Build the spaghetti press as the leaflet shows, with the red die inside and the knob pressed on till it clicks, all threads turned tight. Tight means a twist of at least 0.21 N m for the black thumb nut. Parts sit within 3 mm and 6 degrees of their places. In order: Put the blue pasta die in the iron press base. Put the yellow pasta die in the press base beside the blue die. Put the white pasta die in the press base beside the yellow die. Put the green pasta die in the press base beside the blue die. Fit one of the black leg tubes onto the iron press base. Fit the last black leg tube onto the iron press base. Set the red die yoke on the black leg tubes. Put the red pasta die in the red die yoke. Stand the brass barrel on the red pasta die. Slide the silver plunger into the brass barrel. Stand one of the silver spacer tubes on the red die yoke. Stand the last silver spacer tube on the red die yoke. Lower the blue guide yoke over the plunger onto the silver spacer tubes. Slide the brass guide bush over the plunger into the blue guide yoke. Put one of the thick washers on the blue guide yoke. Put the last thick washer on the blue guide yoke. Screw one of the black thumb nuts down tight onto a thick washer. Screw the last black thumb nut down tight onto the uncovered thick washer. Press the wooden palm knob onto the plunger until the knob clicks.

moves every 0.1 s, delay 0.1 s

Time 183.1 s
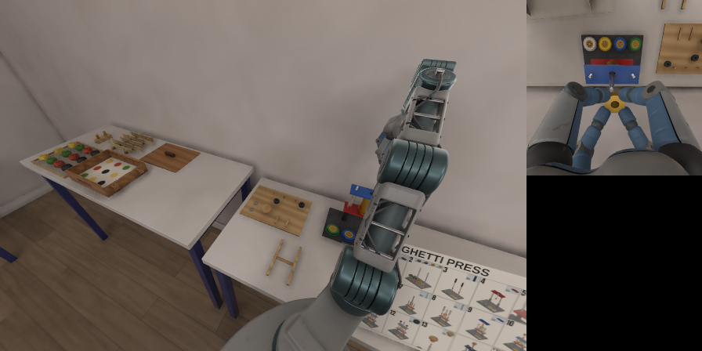C540 R608597385499600500466500594024t500480657i522500657m500523657r479500657e575561329

R501499501500500499500
hold
R499500500
R500502500t500513494i480500489m501478489
R500513499
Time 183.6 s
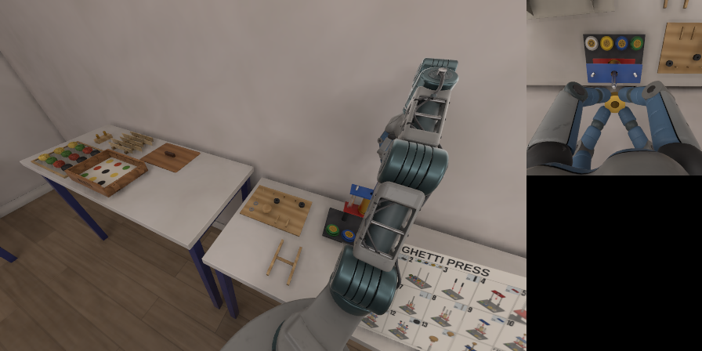C540 R609597385500600500466500594024t500480657i522500657m500523657r479500657e575561329

R500524499
R500527499
R500524499
R499518500
R500511499
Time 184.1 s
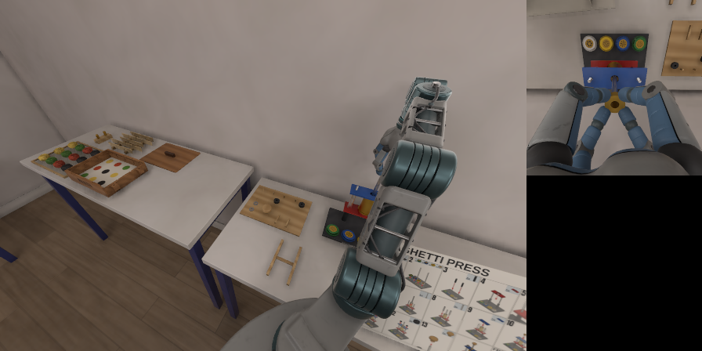C540 R609609385500600500466500594024t500480657i522500657m500523657r479500657e574559324

R500505499
hold
hold
hold
R500502500499492500500
R500501500499485500500
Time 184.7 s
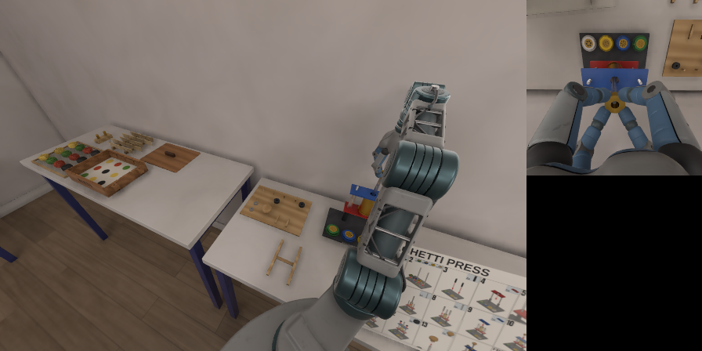C540 R609610385500600500465500594024t500480657i522500657m500523657r479500657e574559323

R501501500500482500500
R500501500500481501500
R499500500500481501500
R499500500500481500500m501478488
R500500500500481499500m501478488
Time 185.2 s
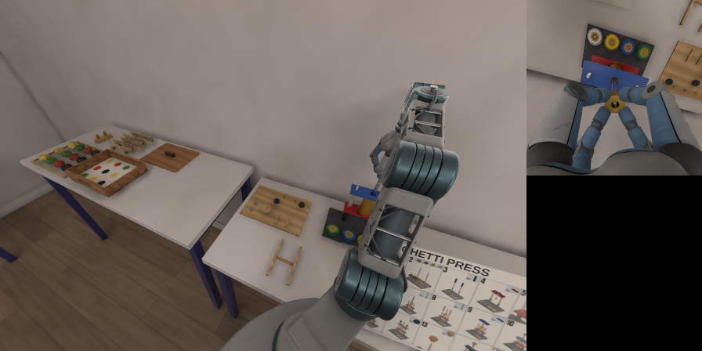C540 R609611385500600500436500577024t500480657i522500657m500523657r479500657e574559323

R501500499500483500500m501478488
R501501500500489500500m501478488
Rm501479489
R499501500m501479489
Rm501478489
